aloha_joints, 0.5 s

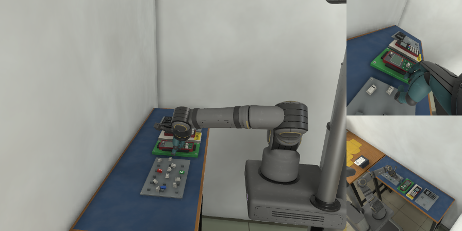R joints 90 -56 91 107 19 68 103, 444 61 29, 26 -3 -97, -17 -99 -1, 11, tips 14 23 90, 15 56 92, 5 36 62. Torso joints 400. Base. Camera 277 1026 538, 17 -92 -35, -98 -18 0
[1.576, -0.984, 1.592, 1.861, 0.335, 1.184, 1.790, 0.13, 0.014, 0.023, 0.090, 0.015, 0.056, 0.092, 0.005, 0.036, 0.062, 0.400, 0.000, 0.000, 0.000]

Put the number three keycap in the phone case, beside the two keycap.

[1.604, -1.042, 1.644, 1.811, 0.369, 1.210, 1.867, 0.13, 0.014, 0.023, 0.090, 0.015, 0.056, 0.092, 0.005, 0.036, 0.062, 0.400, 0.000, 0.000, 0.000]
